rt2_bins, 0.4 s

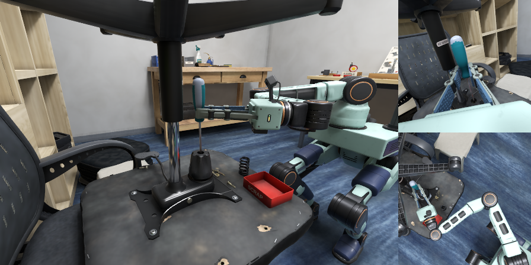R 701 -30 774, 85 -53 0, -53 -85 1, 21. Base. Camera 942 390 886, -45 -83 -33, -88 47 0

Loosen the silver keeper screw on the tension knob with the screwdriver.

0 129 129 127 128 127 130 255 128 128 128
